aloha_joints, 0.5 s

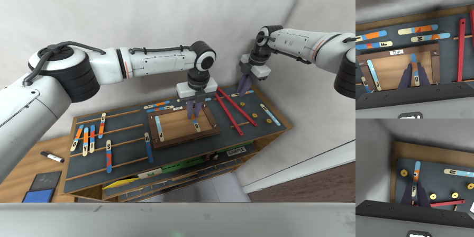R joints 92 22 -120 35 -65 75 -97, 635 -313 24, 0 0 -100, -96 -27 0, 15. L joints 86 -3 -96 65 89 -83 84, 487 -64 35, 0 0 -100, 27 -96 0, 19. Torso joints 320. Base. Head 0 54. Camera 143 0 487, 58 0 -81, 0 -100 0
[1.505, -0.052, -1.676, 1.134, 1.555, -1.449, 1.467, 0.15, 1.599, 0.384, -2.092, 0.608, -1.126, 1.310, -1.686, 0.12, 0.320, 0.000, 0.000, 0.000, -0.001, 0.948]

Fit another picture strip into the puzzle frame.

[1.532, -0.037, -1.653, 1.160, 1.568, -1.479, 1.476, 0.19, 1.641, 0.402, -2.091, 0.657, -1.133, 1.332, -1.669, 0.00, 0.320, 0.000, 0.000, 0.000, -0.003, 0.946]
